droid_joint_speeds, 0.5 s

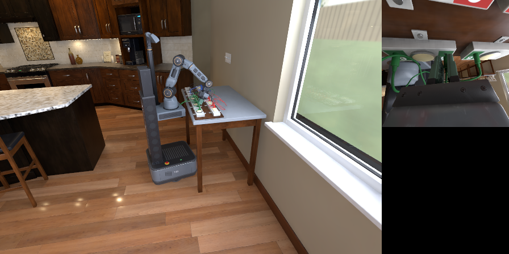R joints 33 16 119 -21 71 150, 286 -223 888, -51 -7 -86, 14 -99 -1, 11. Torso joints 403. Base. Camera -354 -1822 1499, 29 85 -45, 94 -34 -4

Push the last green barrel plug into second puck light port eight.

[-0.01, 0.02, 0.02, -0.02, -0.05, -0.01, 1.00, -0.001, 0.000, 0.000, 0.000]
